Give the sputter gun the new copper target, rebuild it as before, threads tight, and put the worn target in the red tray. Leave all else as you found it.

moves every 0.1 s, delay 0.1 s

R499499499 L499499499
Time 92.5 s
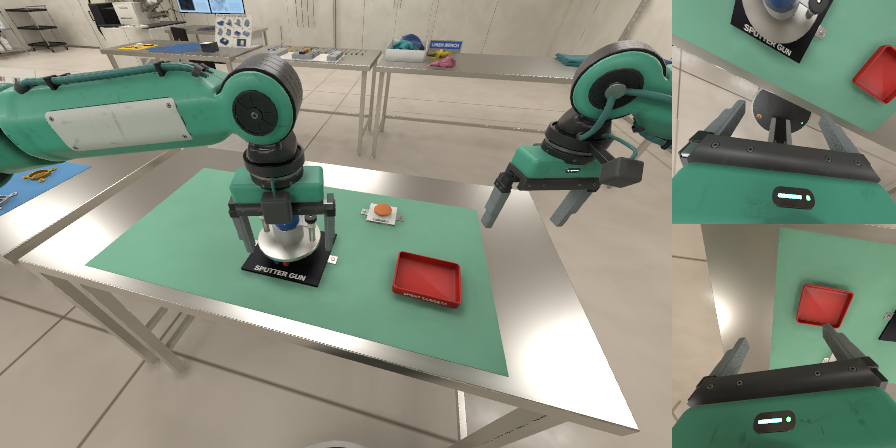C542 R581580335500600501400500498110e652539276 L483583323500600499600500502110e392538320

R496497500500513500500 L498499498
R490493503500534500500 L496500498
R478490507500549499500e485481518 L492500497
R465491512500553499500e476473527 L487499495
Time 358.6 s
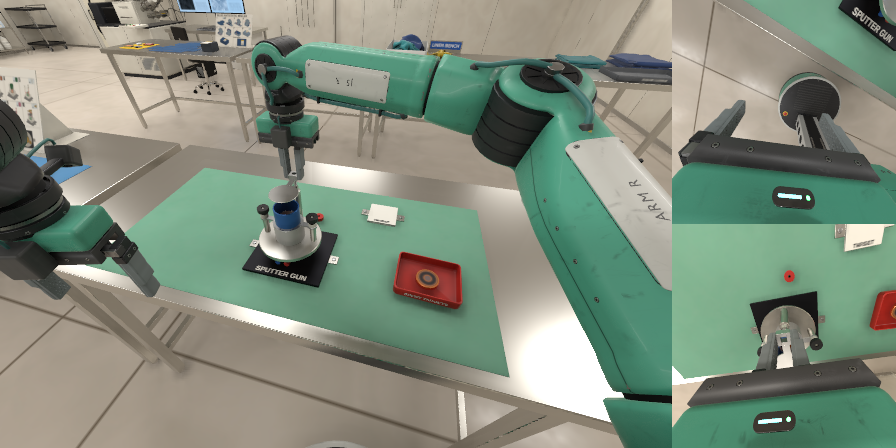C542 R479585379500600500596500473019e561535333 L425583303500600499600500502110e344553266

R502502498
R501504498
R501504499
R501504499
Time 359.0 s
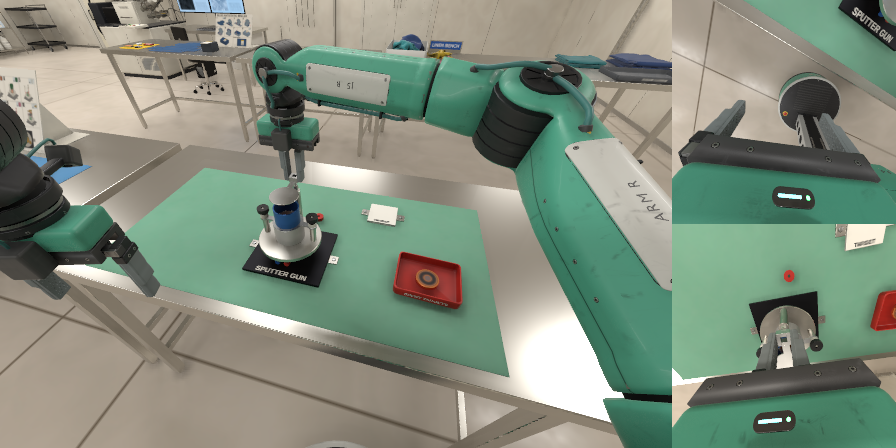C542 R479586379500600500596500473019e561535333 L425583303500600499600500502110e344553266

R501504499
R502504499
R502504499
R501504499
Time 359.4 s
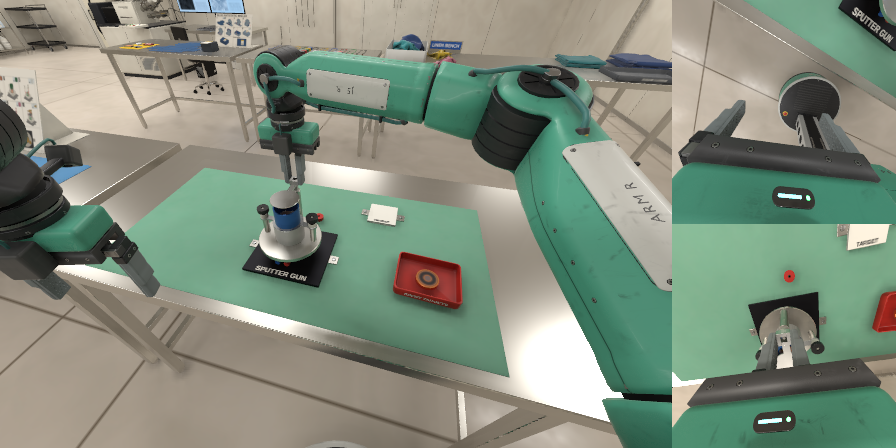C542 R480588379500600500596500473019e561536333 L425583303500600499600500502110e344553266

R501504499
R501504498
R501504498
R501504499
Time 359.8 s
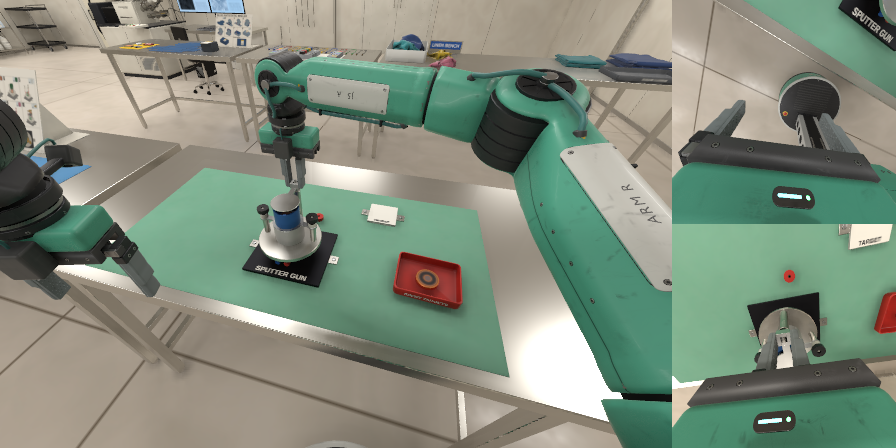C542 R479591379500600500596500473019e561537333 L425583303500600499600500502110e344553266

R501504499
R501504499
hold
hold
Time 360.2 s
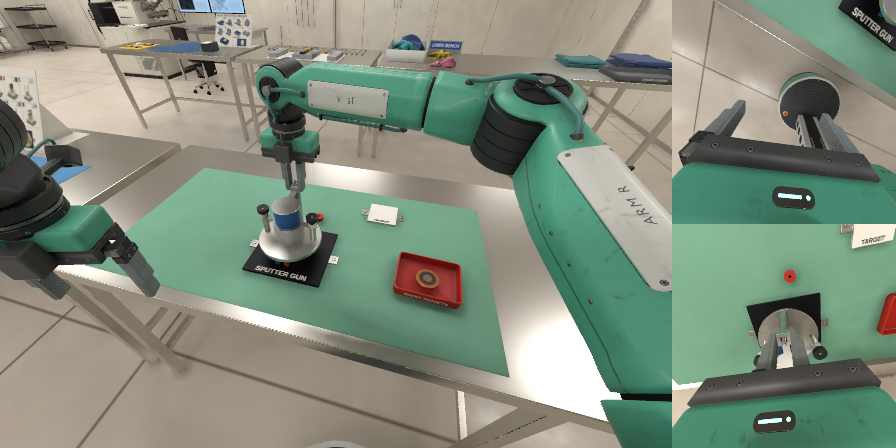C542 R479592379500600500596500473019e561538334 L425583303500600499600500502110e344553266

R502500499501500500517
hold
R501500499500500500500
R501499499
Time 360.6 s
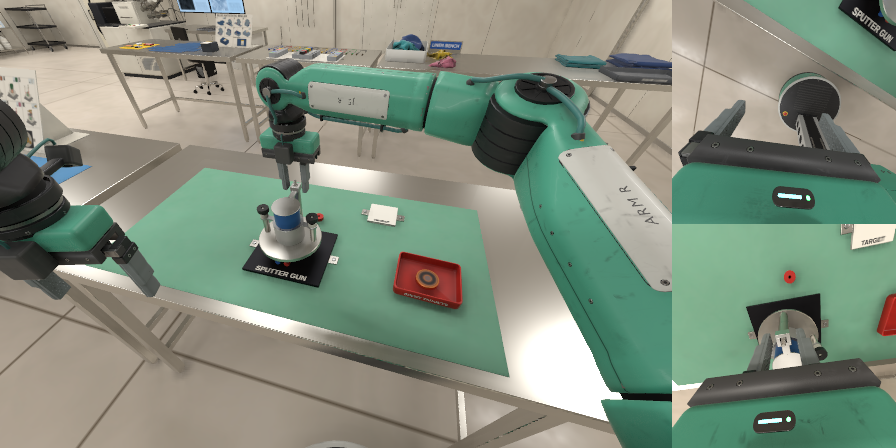C542 R480593379500600501596500473036e562538334 L425583303500600499600500502110e344553266

R501496499
R501487499500496500500
R502476500500488500504
R505465505500471501500
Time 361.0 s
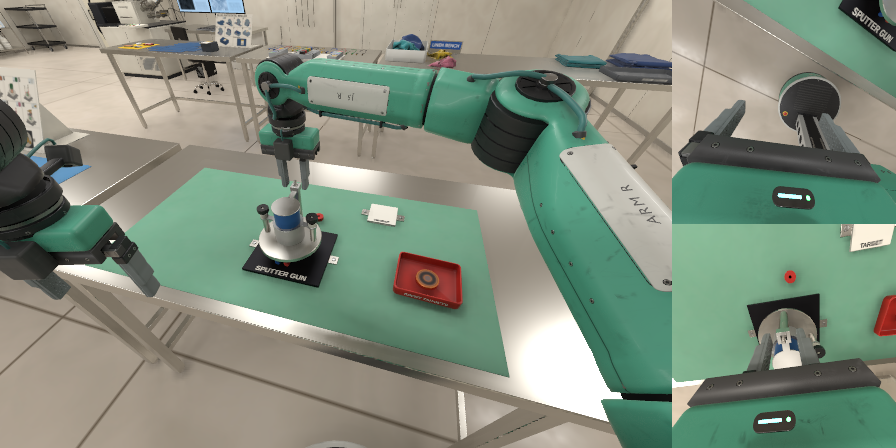C542 R480588379500600500598500480040e561536333 L425583303500600499600500502110e344553266

R509463511500455501500
R516482520500447501500
R520507526501445500500
R520531525500444500500
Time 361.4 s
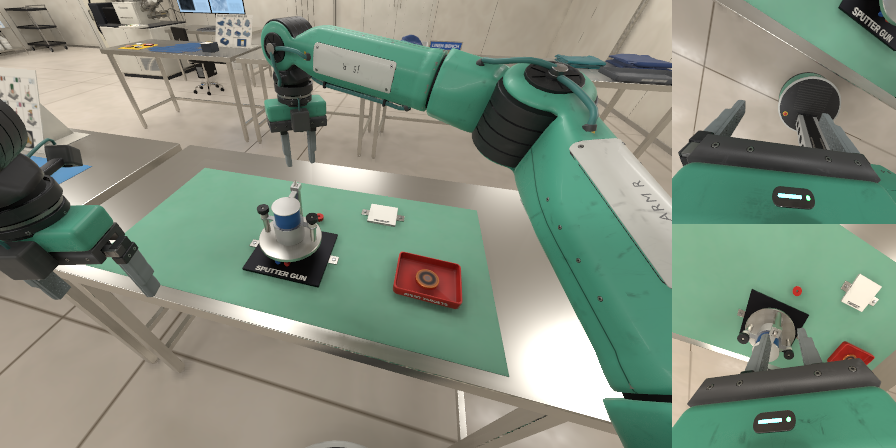C542 R484579386500600500591500541040e561535333 L425583303500600499600500502110e345553267

R516545520500444500500
R511551513500445501500
R507552508501446501500
R504553504501451501500
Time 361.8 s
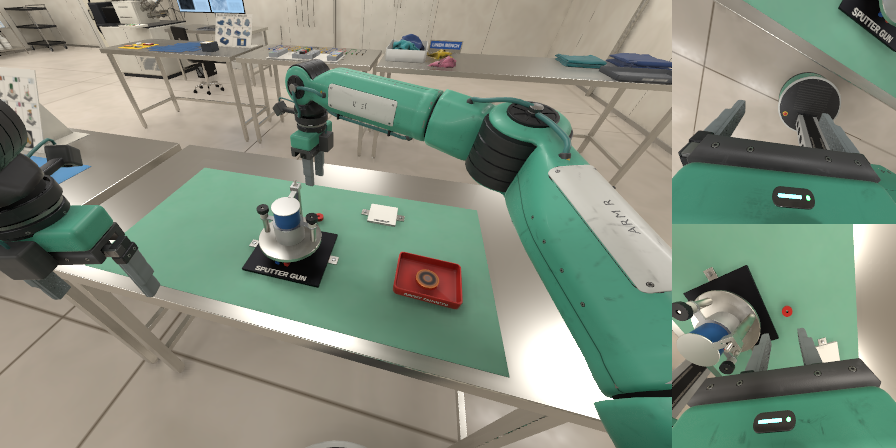C542 R490598393500600499534501594040e564547336 L425583303500600499600500502110e344553266

R503552501500459500500
R502544500500476500500
R501532499
R501517498
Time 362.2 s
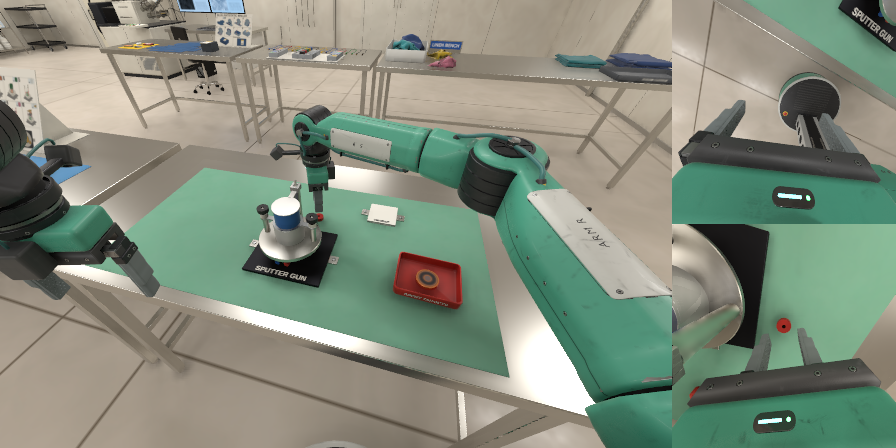C542 R491619394500600499486501599040e564559337 L425583303500600499600500502110e344553266

hold
hold
R501498499500499500500
hold
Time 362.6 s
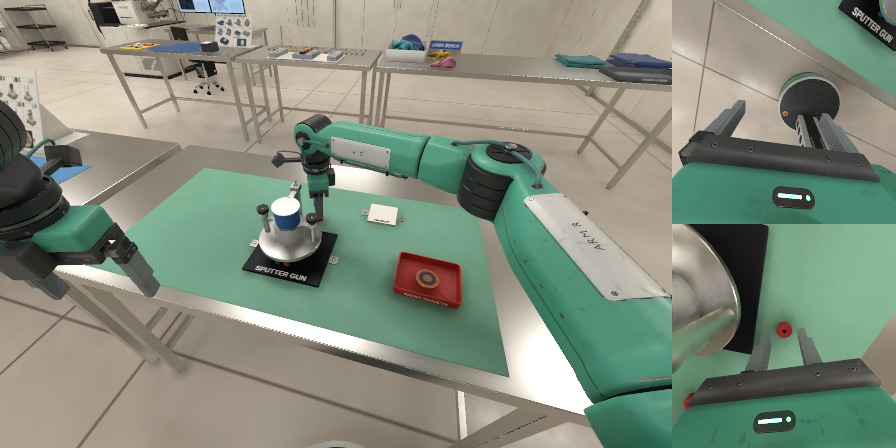C542 R491622394500600500486500599040e565561337 L425583303500600499600500502110e344553266

hold
R501505499
R501510499
R502513499
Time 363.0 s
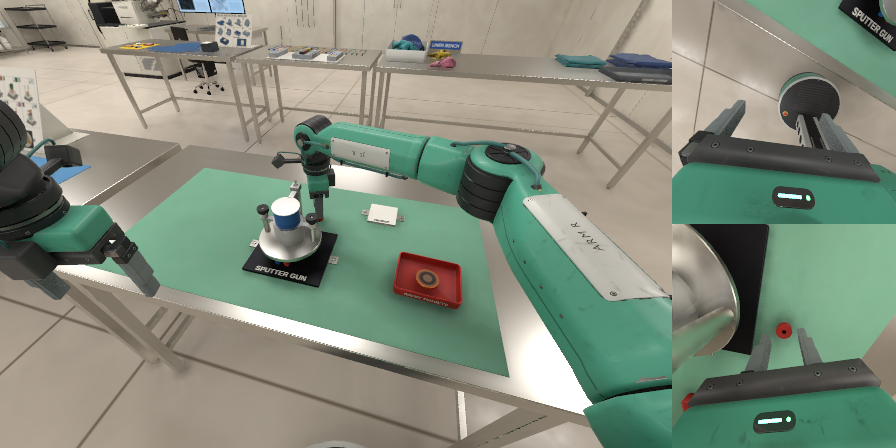C542 R491623394500600499485501599040e565562337 L425583303500600499600500502110e344553266

R502512499
R501509499
R501506499
hold
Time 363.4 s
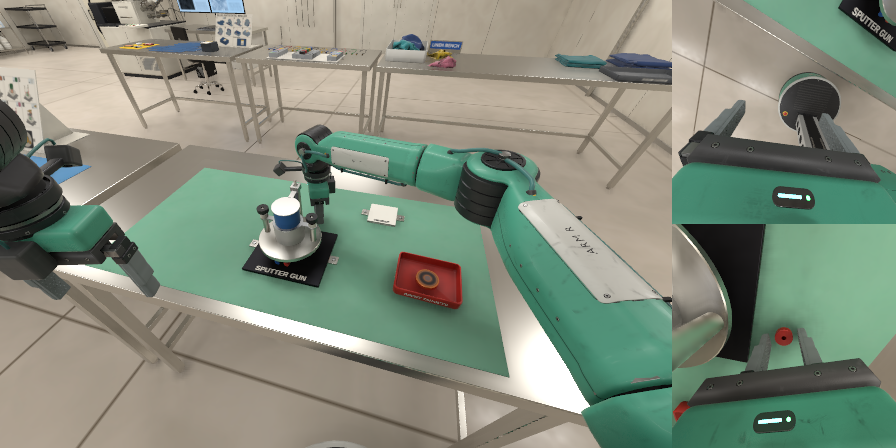C542 R491628394500600500485500599040e564565337 L425583303500600499600500502110e344553266

hold
R501499499500500500460
hold
hold
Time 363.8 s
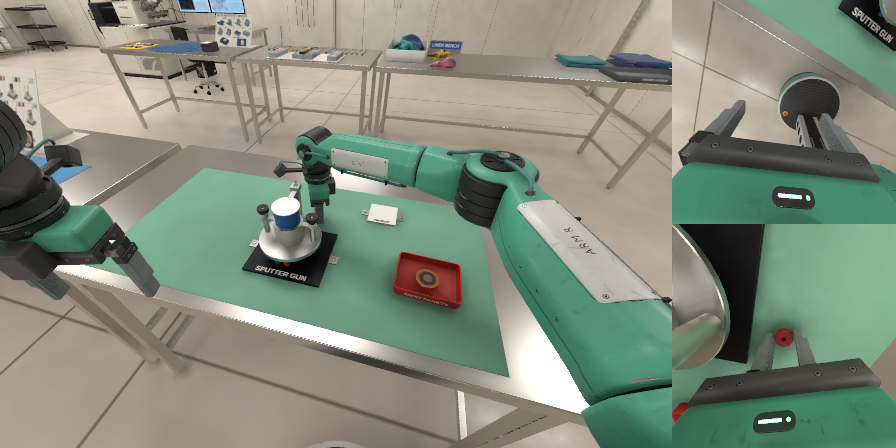C542 R491629394500600499485501599024e564565337 L425583303500600499600500502110e344553266

hold
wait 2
R501489499
R500477498500496501500
R499463497501479501500
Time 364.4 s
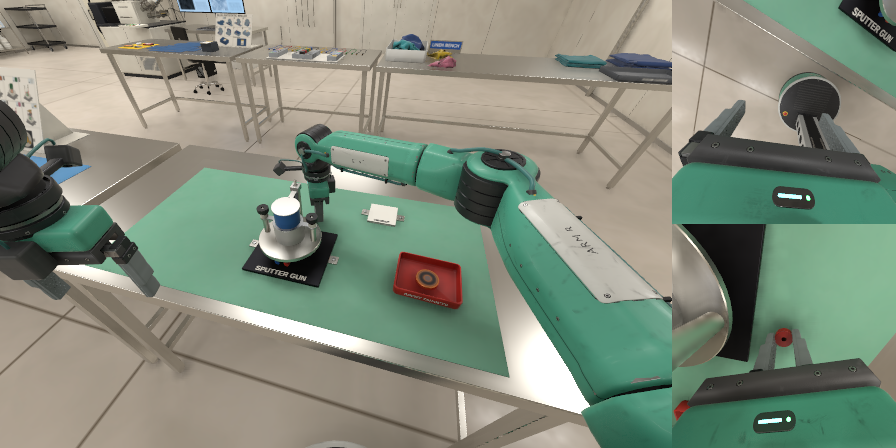C542 R491626394500600499485501599024e564564337 L425583303500600499600500502110e344553266

R499455495501460500500
R496449492500451500500
R493449489499450500500
R491449486500449500500e491473497
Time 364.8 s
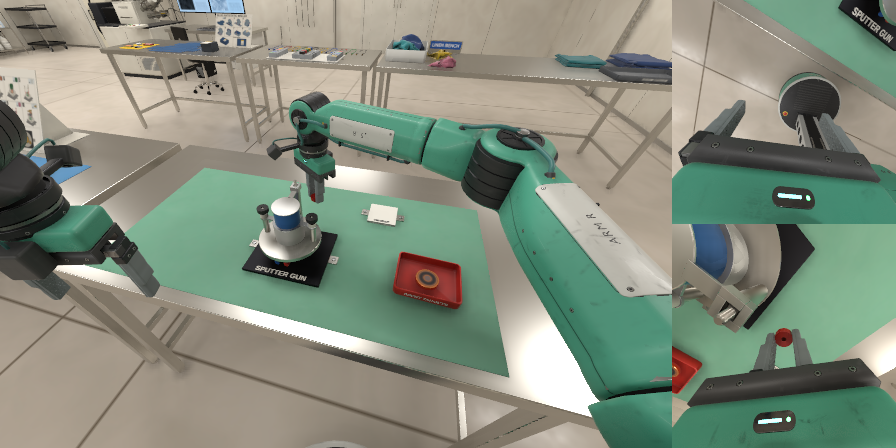C542 R489607392500600500434500575024e565556337 L425583303500600499600500502110e344553266

R491451484500449500500
R489451481500449500500
R487455479500449500500
R486466479500449500500
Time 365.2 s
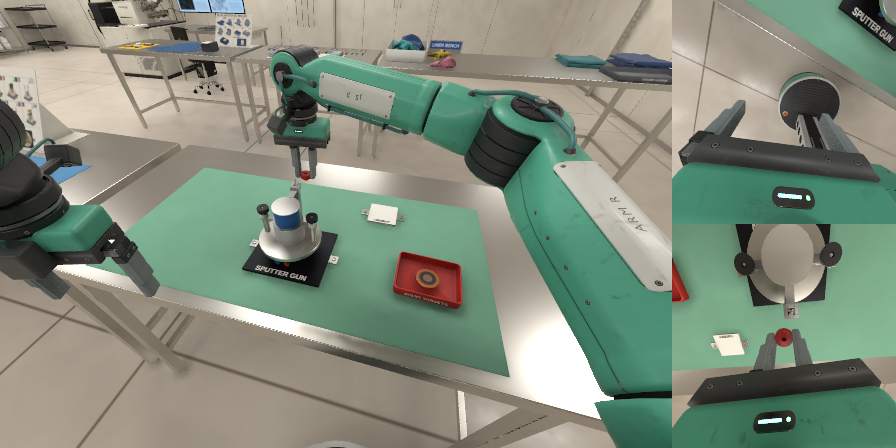C542 R483584384500600500400500500024e562542335 L425583303500600499600500502110e344553266

R488480481499449500500
R493499487499449500500
R497513494500453501500
R500513498500470501500
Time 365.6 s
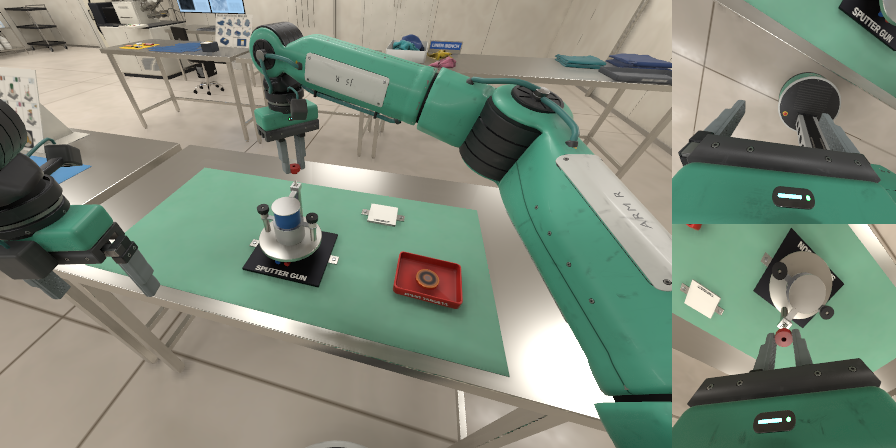C542 R480581379501600500420500440024e560541335 L425583303500600499600500502110e345553267

hold
R501499498500498500500
hold
hold
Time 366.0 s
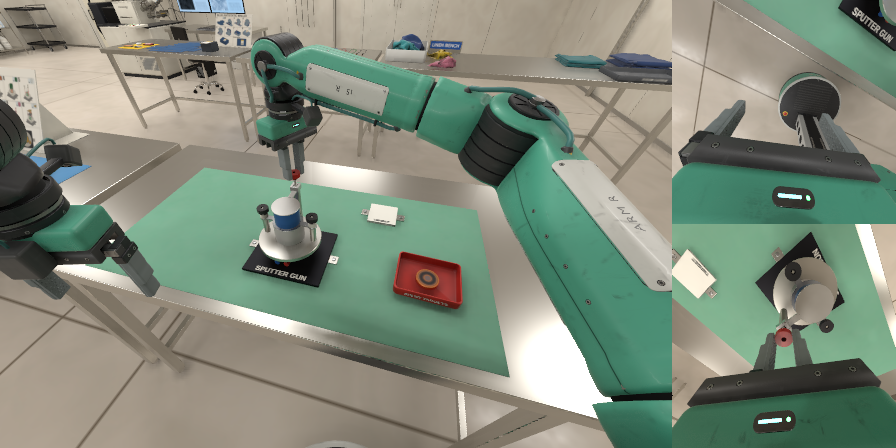C542 R479584379501600499432500426024e560544335 L425583303500600499600500502110e344553266

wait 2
R501500499
R501501499
R501503499
R502504499
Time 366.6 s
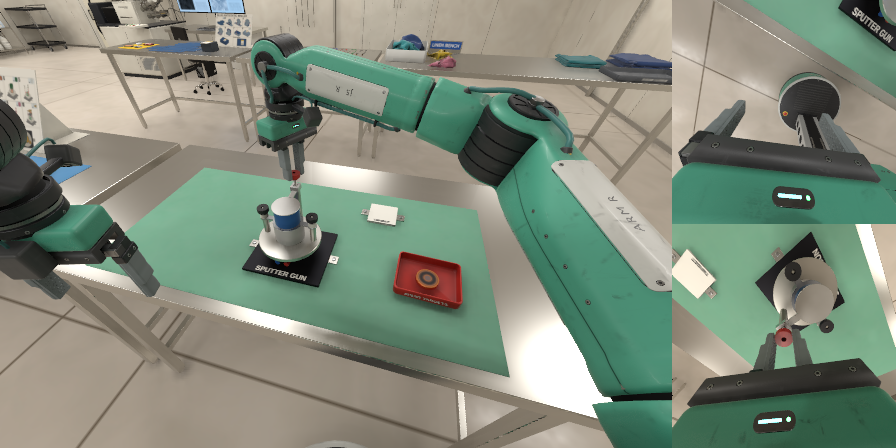C542 R479584379501600499432500426024e560544335 L425583303500600499600500502110e344553266

R502504499
R501504499
R501504499
R501504499
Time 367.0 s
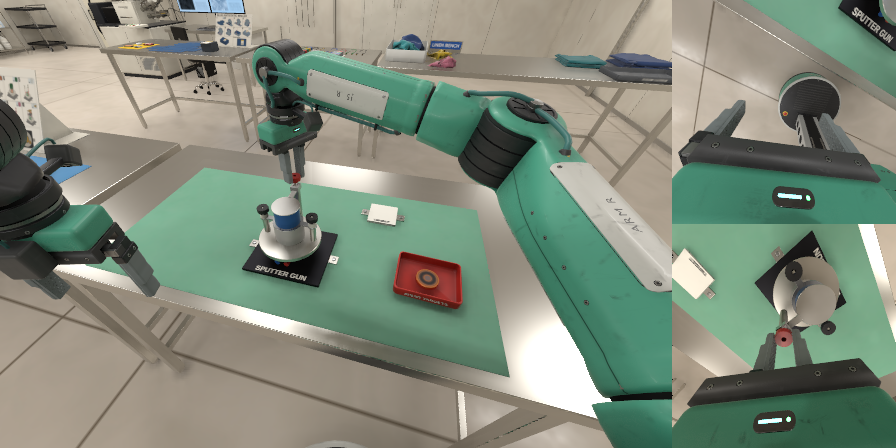C542 R479586379500600499432500426024e561545335 L425583303500600499600500502110e344553266

R501503499
hold
hold
R501501498500523500500
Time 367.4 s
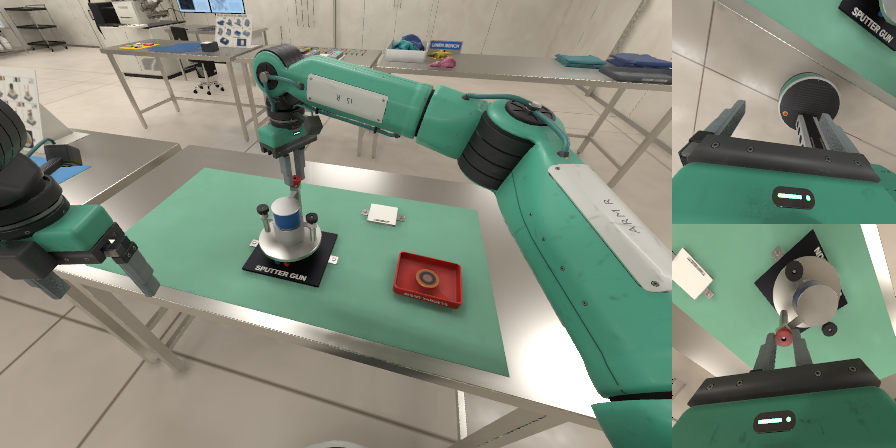C542 R479587379501600500432500426024e561546336 L425583303500600499600500502110e344553266

R501501498500547500500
R501501499500557500500
R501500499500557500500
R501501499500557500500
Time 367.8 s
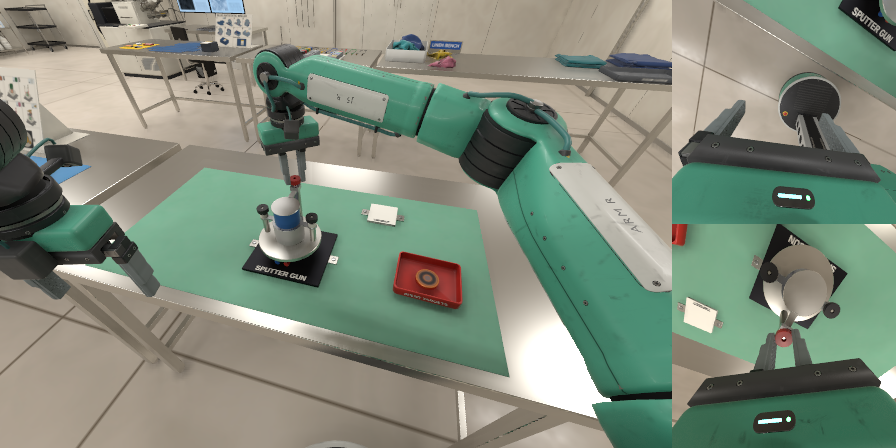C542 R479587379500600499404500471023e561545335 L425583303500600499600500502110e344553266

R501501499500558500500
R500501499500558500500e498494499
R500501499500557500500
R500501499500557500500
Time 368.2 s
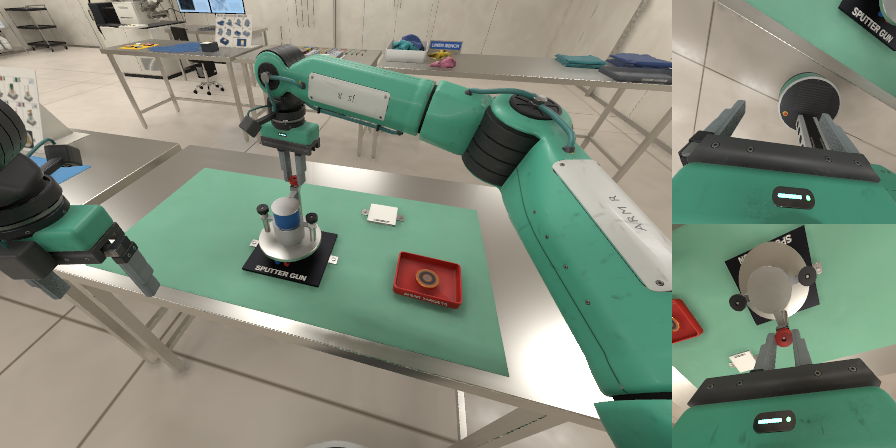C542 R479588379500600500420500560023e561542335 L425583303500600499600500502110e344553267

R500501499500557499500
R500501499500557499500
R500501499500558500500
R500501499500558500500
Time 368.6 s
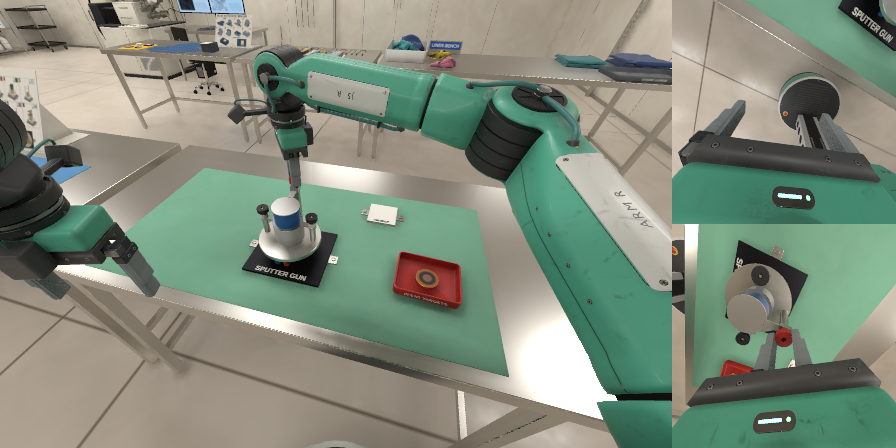C542 R479588379500600500480500598023e561541335 L425583303500600499600500502110e344553267

R500501499500557500500
R500501499500557500500
R500501499500557500500
R500501499500557500500
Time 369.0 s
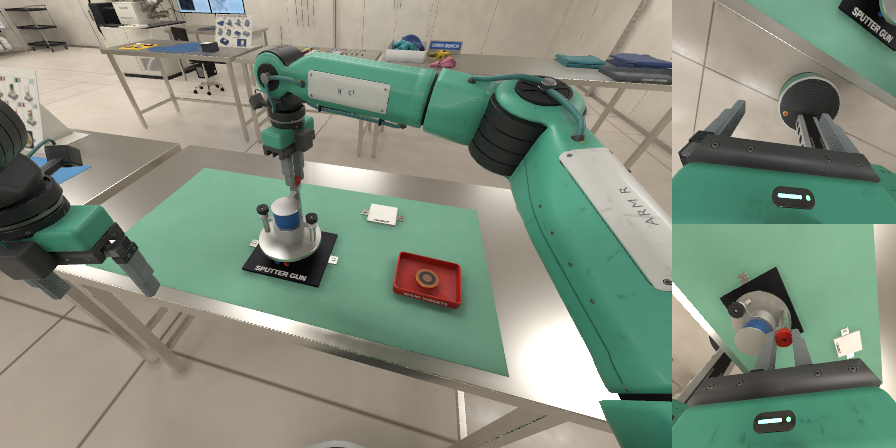C542 R479588379500600500568500573023e561538334 L425583303500600499600500502110e344553267

R500501499500557500500
R500501499500558499500e495491497
R501501499500558499500
R501501499500557499500
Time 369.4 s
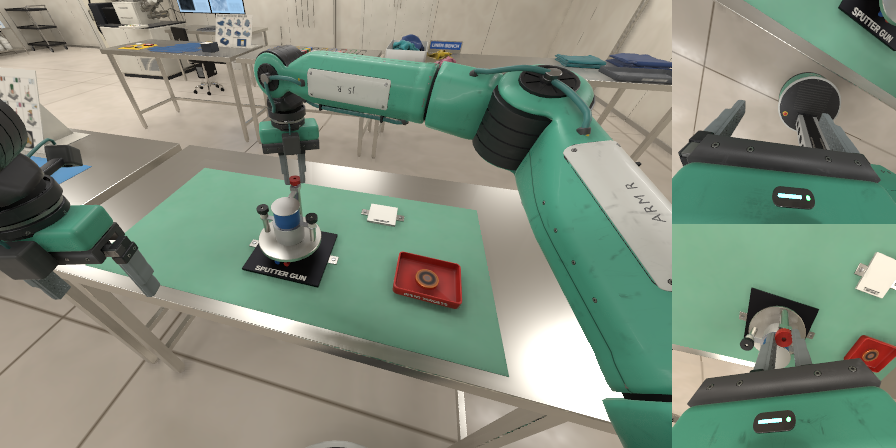C542 R479588379500600500600500499023e561534333 L425583303500600499600500502110e344553267

R501501499500557499500
R501501499500557499500
R501501499500557499500
R501501499500557499500
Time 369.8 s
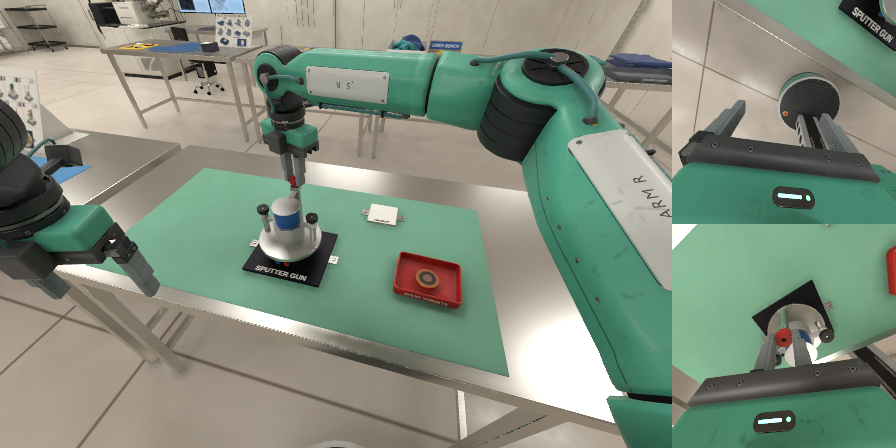C542 R479588379500600500566500425023e560531332 L425583303500600499600500502110e344553267

R501501499500556499500
R501501499500549500500
R501501499500538500510
R501501499500522500509
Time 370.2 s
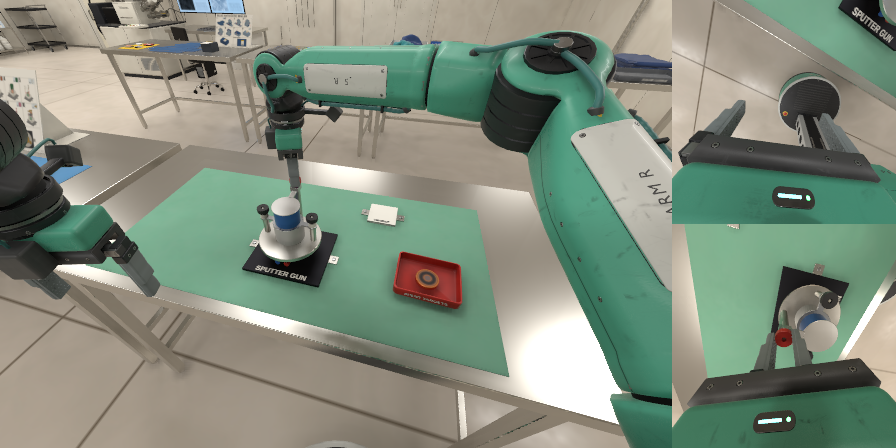C542 R479588379500600500498500400023e559527330 L425583303500600499600500502110e344553267

hold
R501498499500501500500
R501498499500496500500
R501498499500477500500
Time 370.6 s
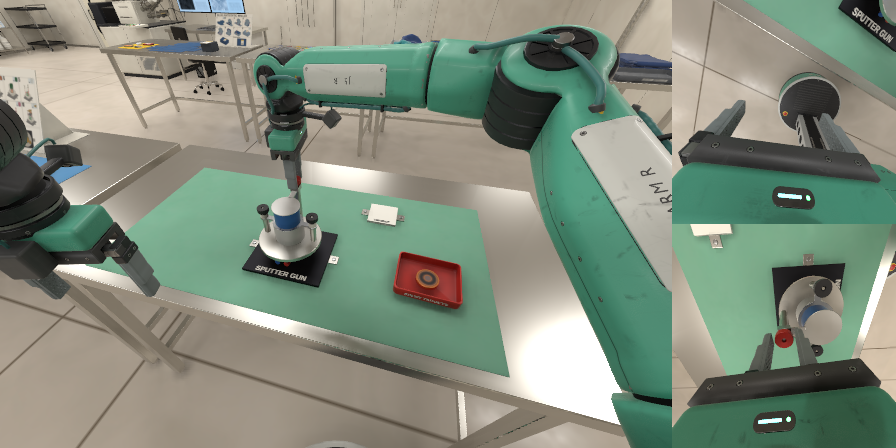C542 R479588379500600500485500401032e559527330 L425583303500600499600500502110e344553266

R501499499500457500500
R502499499500447500500
R502500499500444501500
R501499499500444501500e500508503
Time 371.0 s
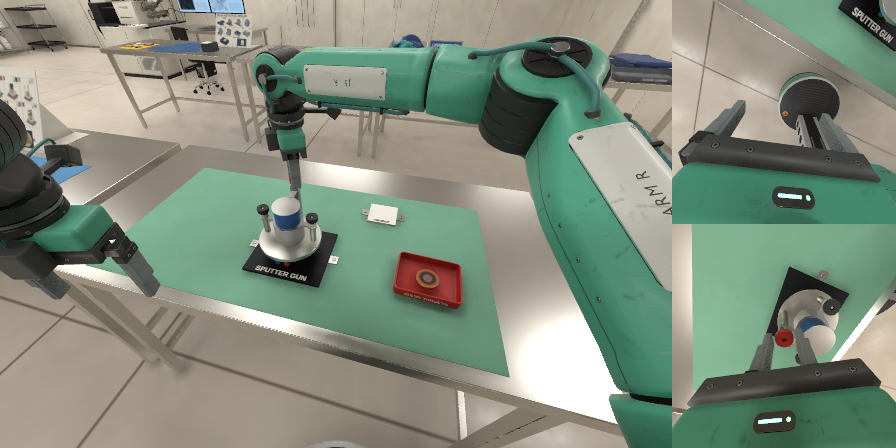C542 R479588379501600500545500411032e560531331 L425583303500600499600500502110e344553266

R501499498500444500500
R500499498500444500500
R501499499500444501500
R501499500500445501500
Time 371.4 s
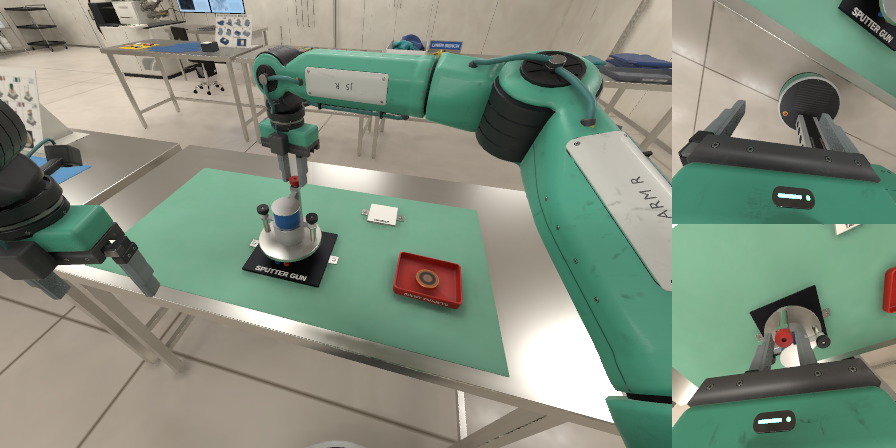C542 R479588379501600500593500463032e560533332 L425583303500600499600500502110e344553266

R502499499500445501500
R501499499501444501500
R501499499501444501500
R501499498500444500500
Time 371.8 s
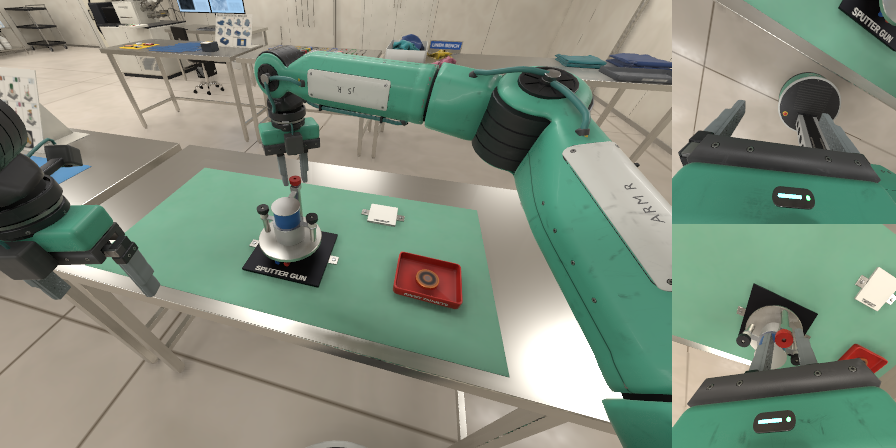C542 R479588379500600500591500542032e562537333 L425583303500600499600500502110e344553266

R501499498500444500500
R501499499500444501500
R501499499500444501500
R501499499500445500500e496505501
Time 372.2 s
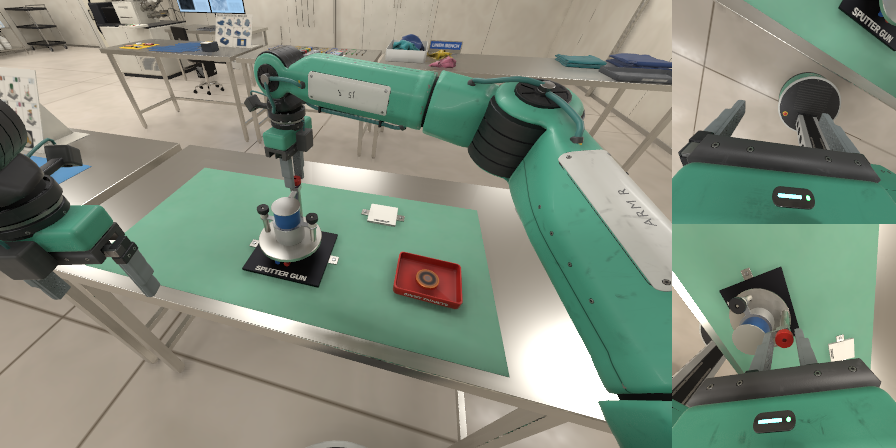C542 R479588379499600500521500598032e562541334 L425583303500600499600500502110e344553266

R501499499500445500500
R501499499500444501500
R501499499500444501500
R502499499500444500500
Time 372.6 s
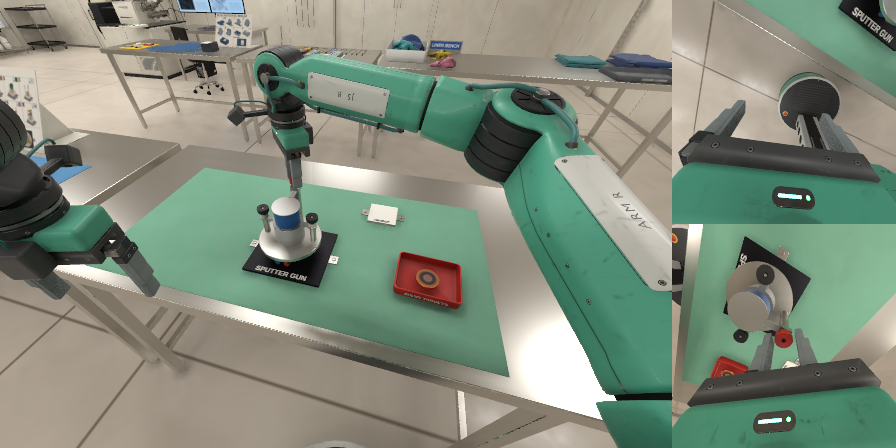C542 R479588379500600499452500588032e561542335 L425583303500600499600500502110e344553266

R501499499500448500500
R501499499500467501500
hold
R502499499500498500500
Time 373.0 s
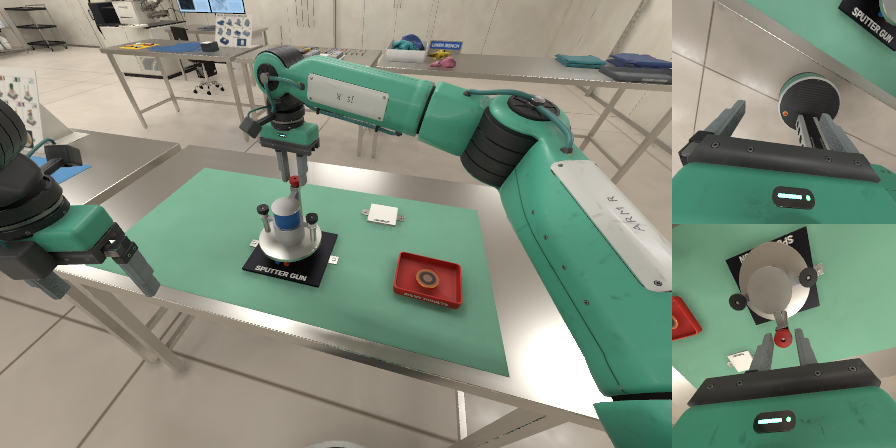C542 R479588379500600499407500537032e561544335 L425583303500600499600500502110e344553266

R501499498500500500468
hold
hold
hold
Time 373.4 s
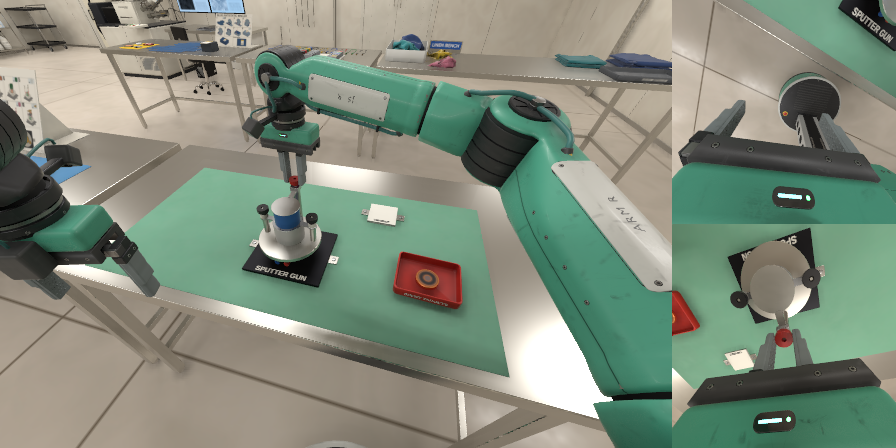C542 R479588379500600499407500536025e561544335 L425583303500600499600500502110e344553266

R500499499501504500500
R500499499501523500500
R500499499500544500500
R500499499500555500500e499493498
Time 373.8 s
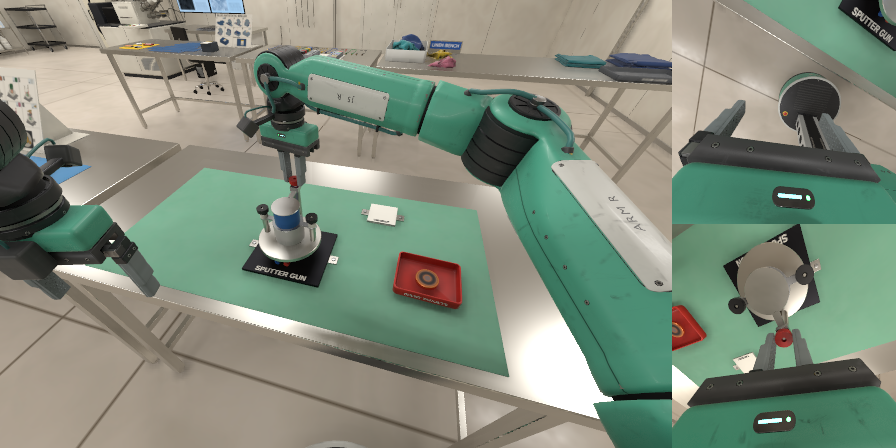C542 R479588379500600499423500563025e561544335 L425583303500600499600500502110e344553266

R500499499500558500500
R500499499500558500500
R500499499500558500500
R500499499500557499500
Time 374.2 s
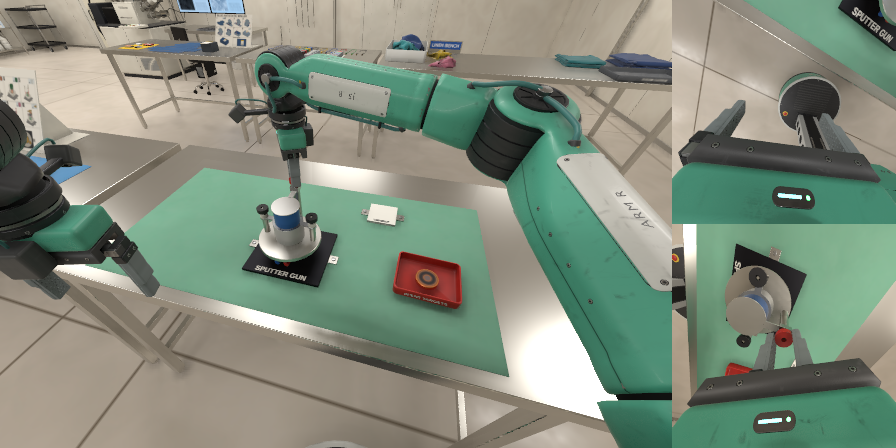C542 R479588379499600500485500599025e562541335 L425583303500600499600500502110e344553266

R500499499500557499500
R500499499500558500500
R500499499500558500500
R500499499500557500500
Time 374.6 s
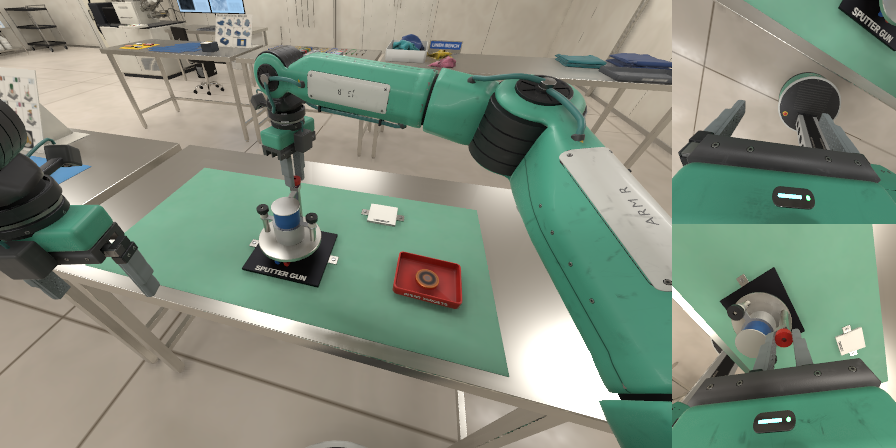C542 R479588379500600500571500570025e561538334 L425583303500600499600500502110e344553266

R500499499501557500500
R500499499501558500500
R500499499500558500500
R501499499500557499500
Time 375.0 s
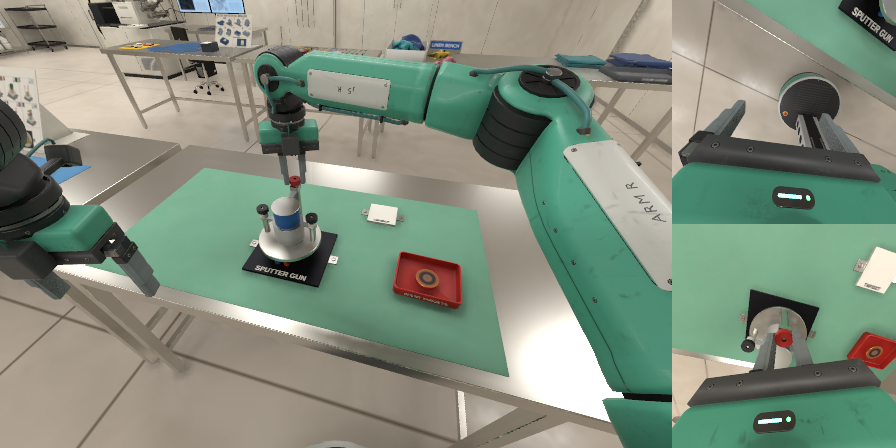C542 R479588379500600500600500505025e561536333 L425583303500600499600500502110e344553266

R501499499500557499500e494489496
R501499499500557499500
R501499499500557499500
R501499499500557499500
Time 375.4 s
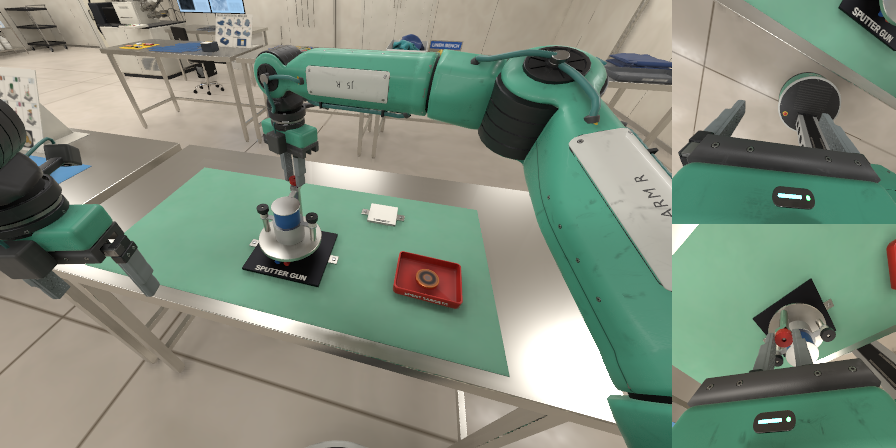C542 R479588379500600501563500422025e560530331 L425583303500600499600500502110e344553267

R501499499500555499500
R501499499500543499500
R501499499500528500510
R501499499500513500507
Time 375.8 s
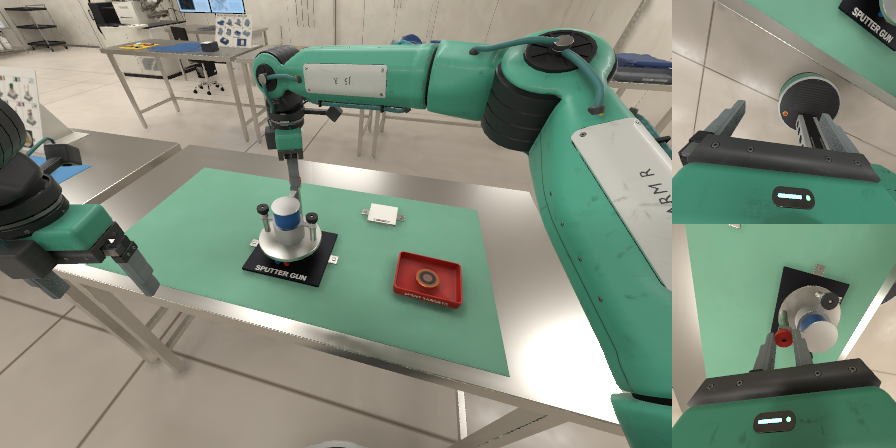C542 R479588379500600501505501400025e559527330 L425583303500600499600500502110e344553267

hold
hold
R501499499500500500500
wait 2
R502499499500477500500
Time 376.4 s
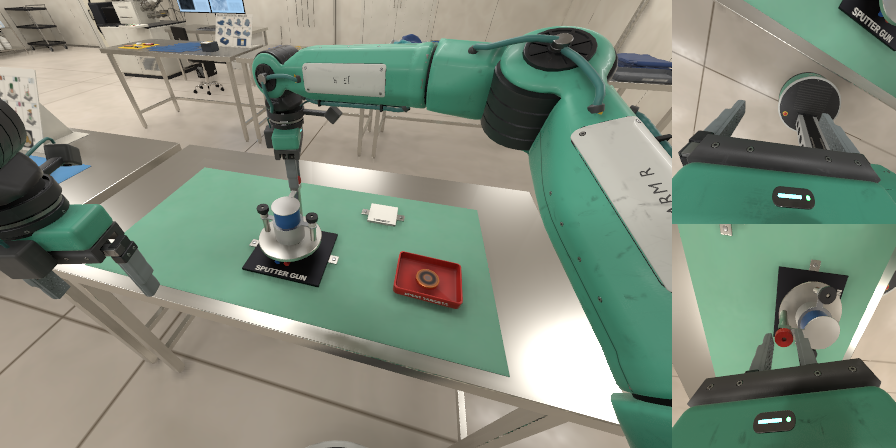C542 R479588379501600500502500400032e559527330 L425583303500600499600500502110e344553267

R502499499500455501500
R502499499500445501500
R501499499500444500500
R500499499500444500500
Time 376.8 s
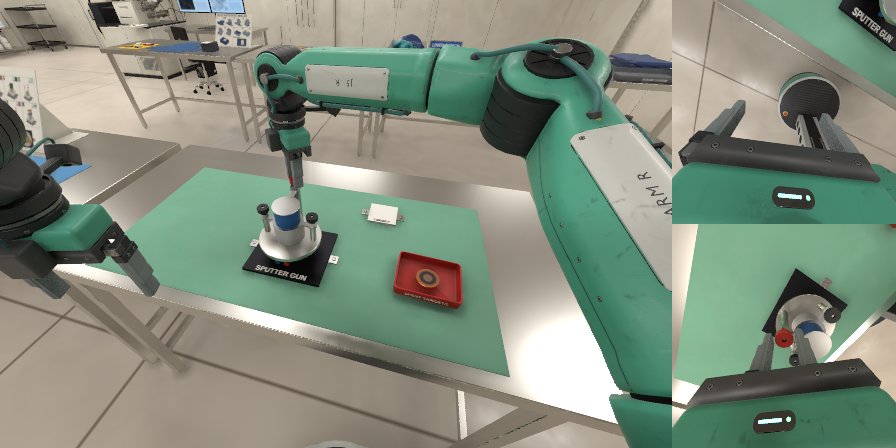C542 R480588379500600500560500420032e560531332 L425583303500600499600500502110e344553266

R500500498500444500500
R501499499500445501500
R502499499500445501500
R502499499500444501500
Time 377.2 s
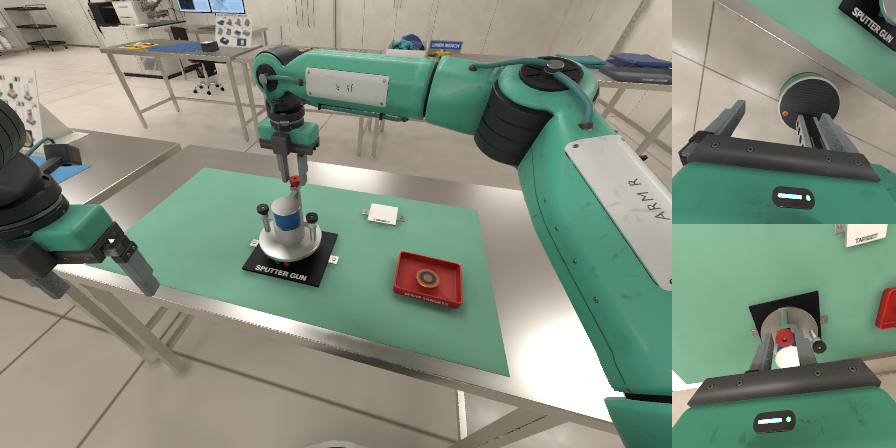C542 R479588379500600500598500479032e561534333 L425583303500600499600500502110e344553266

R501499499501444501500
R501499499500444500500e497506502
R501499499500444500500
R501499498500444501500
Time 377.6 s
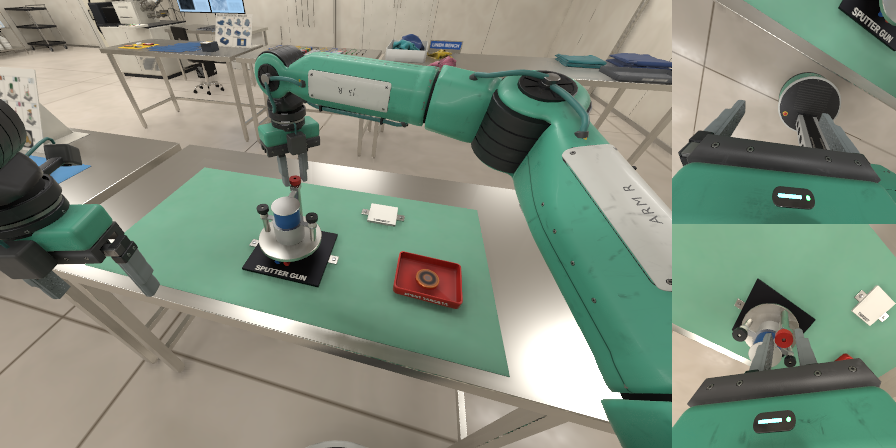C542 R479588379500600500582500557032e561538334 L425583303500600499600500502110e344553266

R501499499500445501500
R502499499500445500500
R501499498500444500500
R501499499500444501500
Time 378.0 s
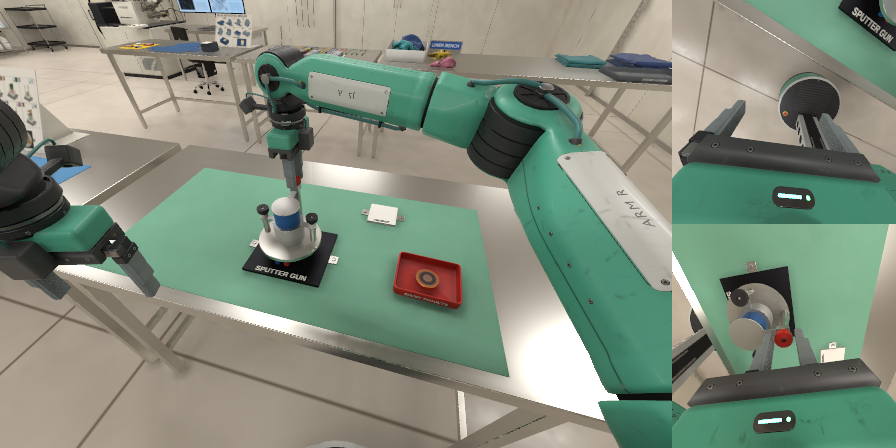C542 R479588379500600500505500600032e561541335 L425583303500600499600500502110e344553266

R501499499500444501500
R502499499500444501500
R501499499500444500500
R501499499500444500500
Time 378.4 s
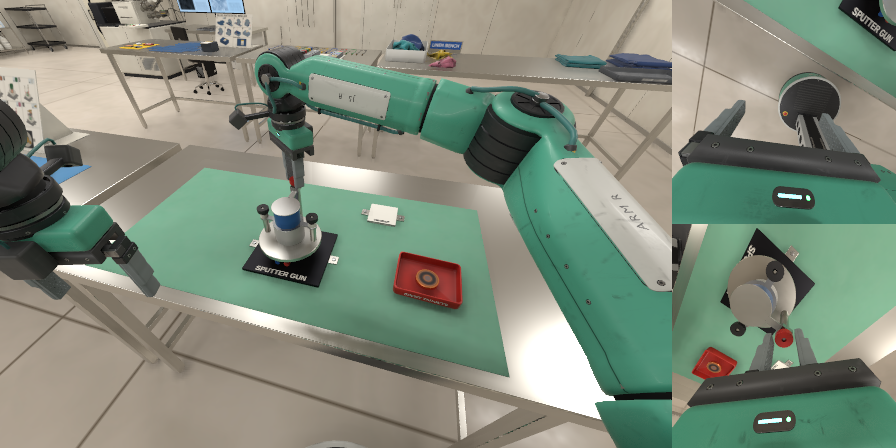C542 R480588379500600499430500572032e561544335 L425583303500600499600500502110e344553266

R501499499500445501500e498502500
R502499499500445501500
R502499499500448500500
R501499499500467500500
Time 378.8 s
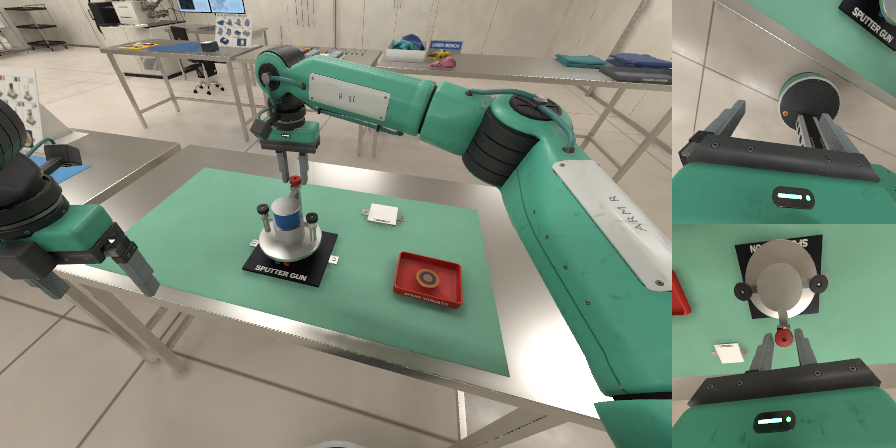C542 R480588379500600499400500499032e561545335 L425583303500600499600500502110e344553266

R500499499500487500500
hold
R501499498500500500468
hold
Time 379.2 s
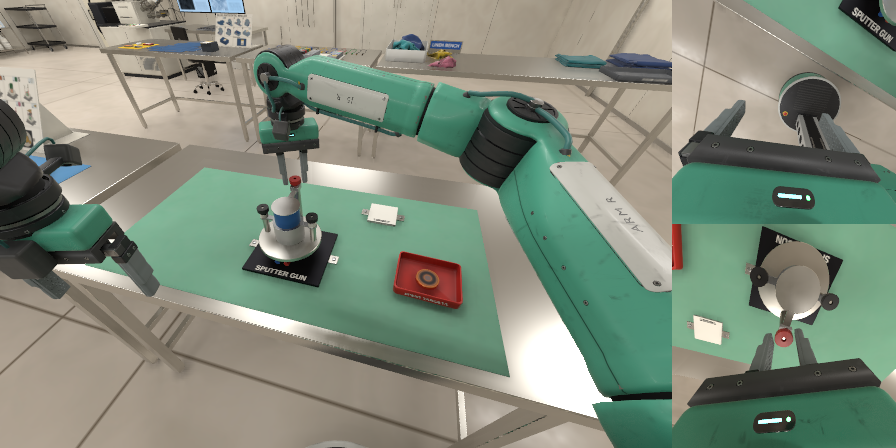C542 R479588379501600499402500479032e561545335 L425583303500600499600500502110e344553266

hold
hold
R501499499501504501500
R501499499501524500500
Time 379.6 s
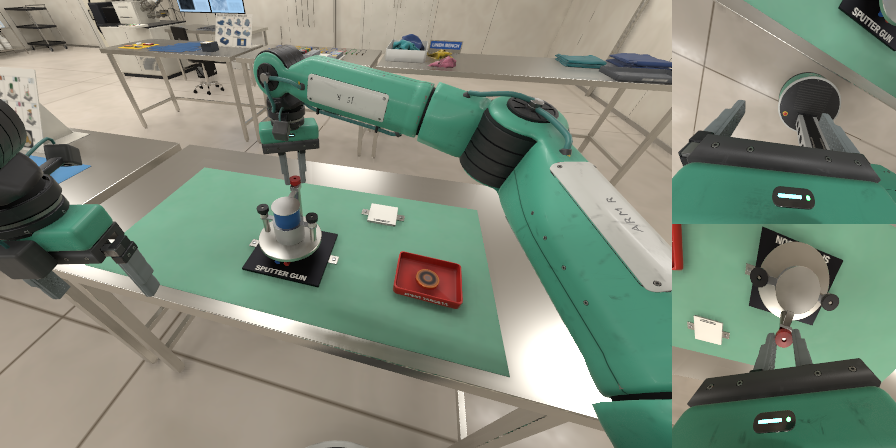C542 R480588379501600499402500480024e561545335 L425583303500600499600500502110e344553266

R501499499500544500500
R501499499500555500500
R501499499500557500500
R501499499500557500500
